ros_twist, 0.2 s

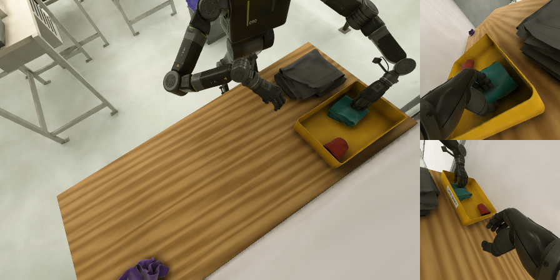R 412 -97 1033, 14 15 -98, 66 72 21, 33, tips 15 23 124, 21 70 125, 4 71 125, -12 70 121, -28 73 109. L 489 366 835, 4 -17 -98, -21 96 -17, 36, tips 15 -22 124, 21 -72 125, 4 -73 125, -13 -72 122, -28 -74 110. Base. Camera 824 -430 1786, -42 2 -91, 34 93 -14

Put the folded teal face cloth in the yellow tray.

right_twist: {linear: {x: 0.000, y: 0.000, z: 0.000}, angular: {x: 0.00, y: 0.00, z: 0.00}}
right_gripper: {position: 0.033}
right_thumb: {thumb_x: 0.000, thumb_y: 0.000, thumb_z: 0.000}
right_index: {index_x: 0.000, index_y: 0.000, index_z: 0.000}
right_middle: {middle_x: 0.000, middle_y: 0.000, middle_z: 0.000}
right_ring: {ring_x: 0.000, ring_y: 0.000, ring_z: 0.000}
right_little: {little_x: 0.000, little_y: 0.000, little_z: 0.000}
left_twist: {linear: {x: -0.002, y: 0.011, z: 0.004}, angular: {x: 0.00, y: 0.00, z: 0.00}}
left_gripper: {position: 0.033}
left_thumb: {thumb_x: 0.001, thumb_y: -0.013, thumb_z: -0.003}
left_index: {index_x: 0.000, index_y: 0.000, index_z: 0.000}
left_middle: {middle_x: 0.000, middle_y: 0.005, middle_z: 0.000}
left_ring: {ring_x: 0.000, ring_y: 0.013, ring_z: 0.000}
left_little: {little_x: 0.000, little_y: 0.011, little_z: 0.000}
cmd_vel: {linear: {x: 0.000, y: 0.000}, angular: {z: 0.00}}
